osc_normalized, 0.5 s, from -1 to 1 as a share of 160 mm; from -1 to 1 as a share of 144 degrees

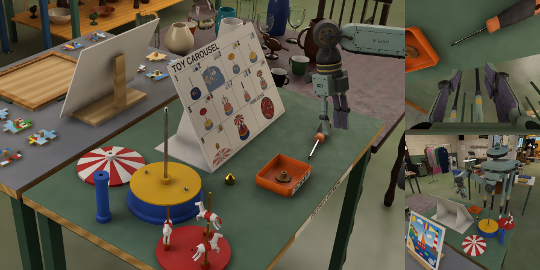R 539 -162 105, -29 5 -95, -15 -99 0, 50. Base. Camera -20 1034 835, 55 -65 -52, -74 -67 4

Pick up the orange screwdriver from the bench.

[0.256, -0.367, -0.075, -0.005, -0.010, -0.246, 0.16, 0.000, 0.000, 0.000]
